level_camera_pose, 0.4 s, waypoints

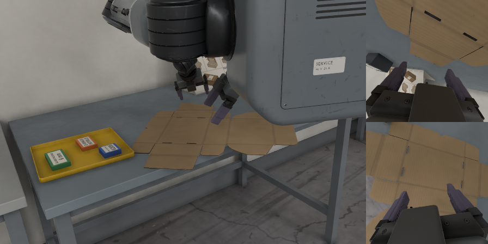R 74 398 1077, -53 83 16, -14 -28 95, 94. L 18 402 1309, 13 77 62, -99 17 1, 94. Base. Camera 1264, -2 37 93, 100 6 0
R518600519447583516486472595094 L504600577513577562401517501094 B500500500

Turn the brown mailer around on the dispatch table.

R519611519447583516486472595094 L505612577
